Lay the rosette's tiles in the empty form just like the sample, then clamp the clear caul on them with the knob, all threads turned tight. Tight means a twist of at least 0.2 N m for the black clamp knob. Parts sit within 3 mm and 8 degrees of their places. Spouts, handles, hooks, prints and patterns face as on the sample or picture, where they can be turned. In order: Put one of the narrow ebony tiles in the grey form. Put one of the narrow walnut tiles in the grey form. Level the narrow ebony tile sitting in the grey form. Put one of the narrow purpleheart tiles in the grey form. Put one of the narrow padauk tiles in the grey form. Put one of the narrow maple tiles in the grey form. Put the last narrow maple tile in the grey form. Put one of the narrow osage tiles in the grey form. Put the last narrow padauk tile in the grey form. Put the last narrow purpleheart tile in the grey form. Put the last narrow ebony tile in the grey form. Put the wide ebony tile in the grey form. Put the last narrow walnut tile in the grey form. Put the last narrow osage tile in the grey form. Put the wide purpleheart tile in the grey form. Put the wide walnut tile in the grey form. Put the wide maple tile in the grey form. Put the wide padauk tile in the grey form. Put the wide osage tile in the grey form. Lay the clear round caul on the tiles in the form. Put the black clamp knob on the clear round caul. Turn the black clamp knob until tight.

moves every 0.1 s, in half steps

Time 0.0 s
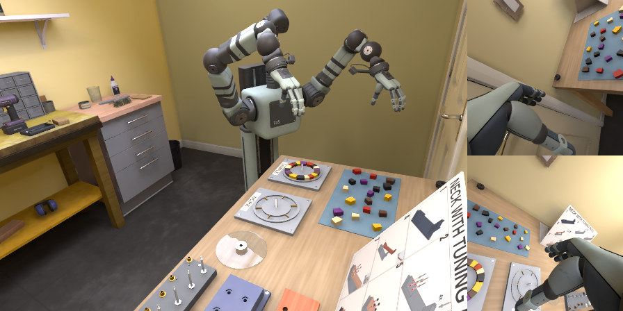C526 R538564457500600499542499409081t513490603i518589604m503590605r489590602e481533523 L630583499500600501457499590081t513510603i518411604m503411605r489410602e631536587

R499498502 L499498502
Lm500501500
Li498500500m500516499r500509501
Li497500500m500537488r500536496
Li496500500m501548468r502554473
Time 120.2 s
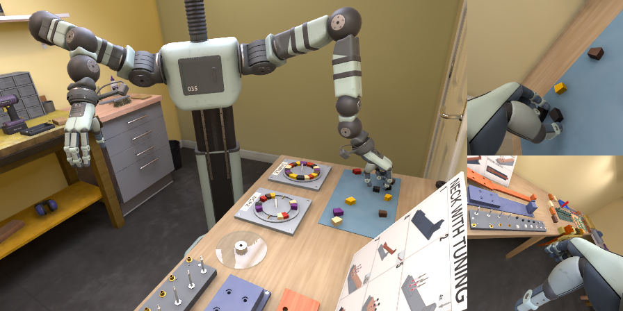C526 R412564402500600500500500400081t513490603i518589604m503590605r489590602e368494475 L602627440500600500412500548016t513481604i513440605m505464562r492466555e578511472

L499504502
hold
hold
hold
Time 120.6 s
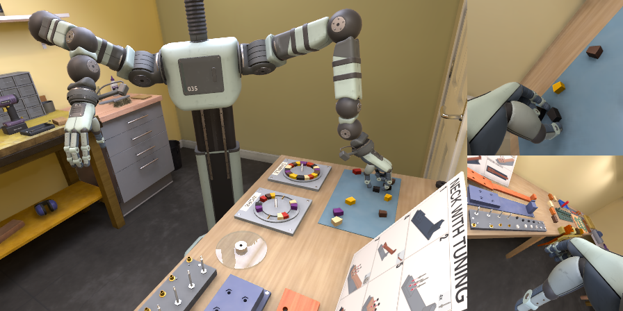C526 R412564402500600499500500400081t513490603i518589604m503590605r489590602e368494475 L602628440500600500412500548016t513481604i513440605m505464562r492466555e578512472

Lt500499500i500502500
Lt500496500i500505500
hold
Lt500496500i500505500
Lt500497500i500505500
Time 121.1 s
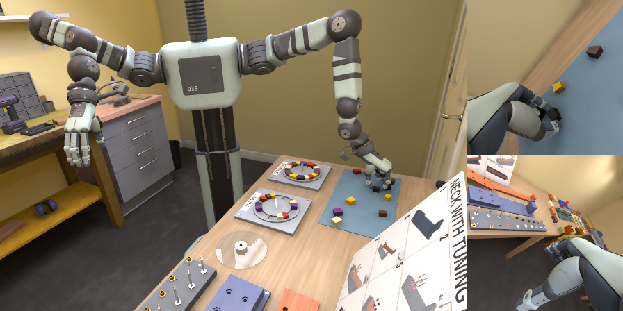C526 R412564402500600500500500400081t513490603i518589604m503590605r489590602e368494475 L602628440500600500412500548009t513477604i513446605m505464562r492466555e578512472

Lt500497500i501505500
Lt500497500i501506500
Li500504499
Lt501492498i501508497m500500499r500500498
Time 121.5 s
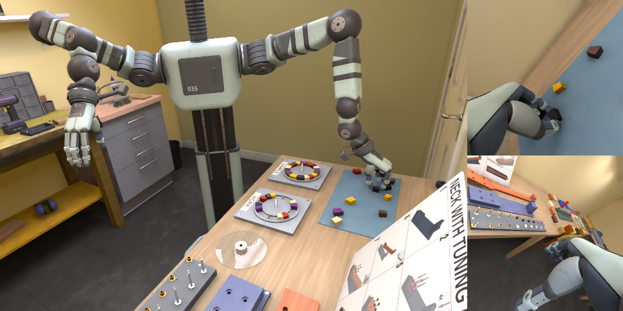C526 R412564402500600500500500400081t513490603i518589604m503590605r489590602e368494475 L602628440500600500412500548008t513476605i513448606m505464562r492466555e578512472

Lt501487496i502513495m500500497
L499496502t501486495r500500497
L499482502t501485495i502514495m500500497
L489468500501496498500m500500497r500500498
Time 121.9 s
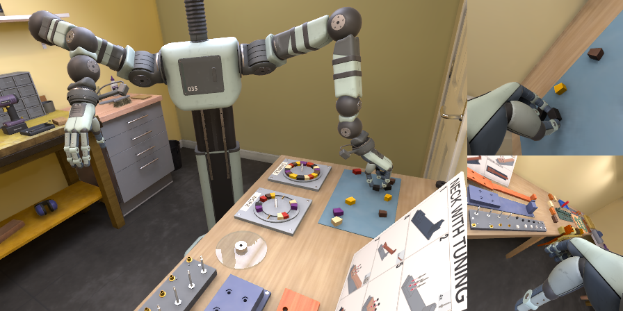C526 R412564402500600500500500400081t513490603i518589604m503590605r489590602e368494475 L602625440500600500412500548006t513475604i513449605m506464559r492466552e578511472

L455464496500480500500r500500498
L420468492500466500500t502486496m500500497r500500498
L401476491500458500500
L397482490500456500500m500500497r500500498
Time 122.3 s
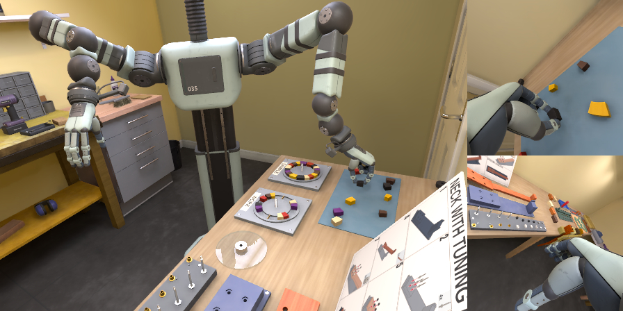C526 R412564402500600500500500400081t513490603i518589604m503590605r489590602e368494475 L585620438500600500403500525006t513475604i513449605m506463555r492466550e569507464

L397488490500456500500
L399490491500458500500
L398492492500458500500m500499499r500499498
L397494490499458502500
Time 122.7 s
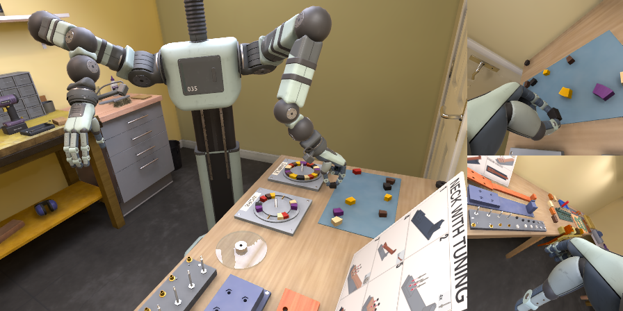C526 R412564402500600500500500400081t513490603i518589604m503590605r489590602e368494475 L564618435500600499400500495006t513475604i513449605m506463553r492466548e551509452

L397498490499458502500
L399502491500460500500
L402506489500462500500r499499500
L408508490499466502500
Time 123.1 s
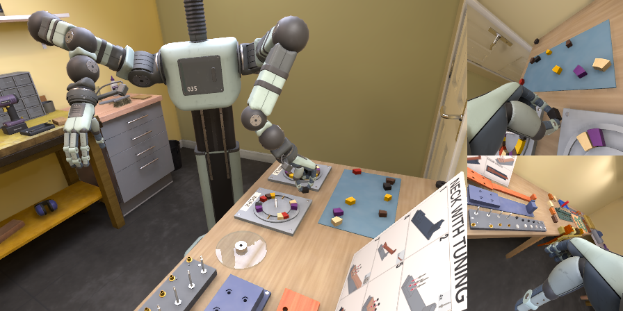C526 R412564402500600500500500400081t513490603i518589604m503590605r489590602e368494475 L542618432500600499406500467007t513475604i513449605m506463553r492465547e536513446

L432510494499478502500
L458510497500488500500
L483504500
hold
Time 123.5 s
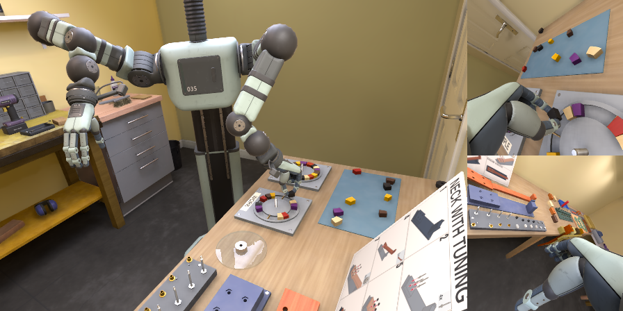C526 R412564402500600500500500400081t513490603i518589604m503590605r489590602e368494475 L534620431501600499409500459007t513475604i513449605m506463553r491464547e529517444

hold
hold
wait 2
L504500501
hold
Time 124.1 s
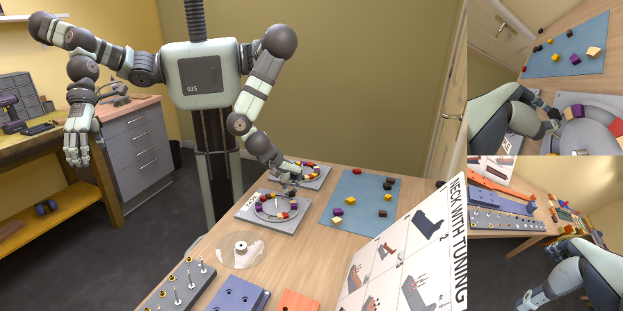C526 R412564402500600500500500400081t513490603i518589604m503590605r489590602e368494475 L534620431500600499409500459007t513475604i513449605m506463553r491464547e529516444

hold
L501502503
L501510503505500493500
L500520500510500484500e439530492
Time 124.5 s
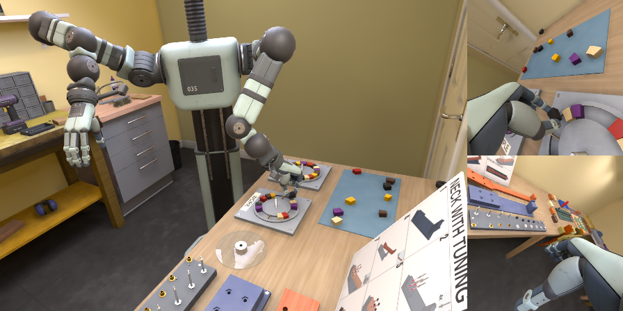C526 R412564402500600499500499400081t513490603i518589604m503590605r489590602e368494475 L535622431504600501409504459007t513475604i513449605m506463553r491464547e527518444

L496520499511498483500e427532495
L494514500507500486500e441532498
L494508500503500491500e460522500
L496504499499500497500e474510501
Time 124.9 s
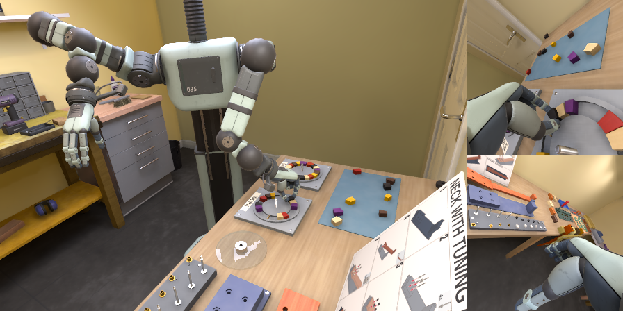C526 R412564402500600500500500400081t513490603i518589604m503590605r489590602e368494475 L533624431513599506410514459007t513475604i513449605m506463553r491464547e515523443

L502504501495500509500
L508504503493500519500
L508504501493500519500
L506502500495500513500
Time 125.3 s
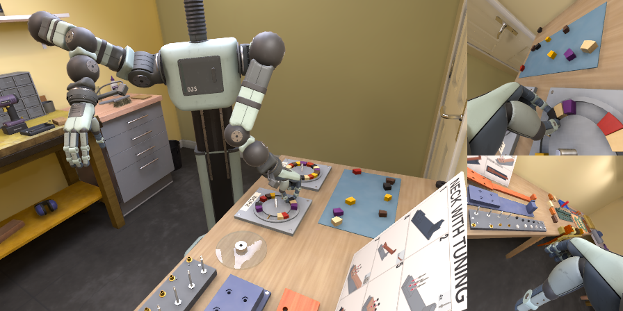C526 R412564402500600499500499400081t513490603i518589604m503590605r489590602e368494475 L534625430502600501409503459006t513475604i513449605m506463553r491464547e521520443

hold
hold
hold
Lt501493498i501507498
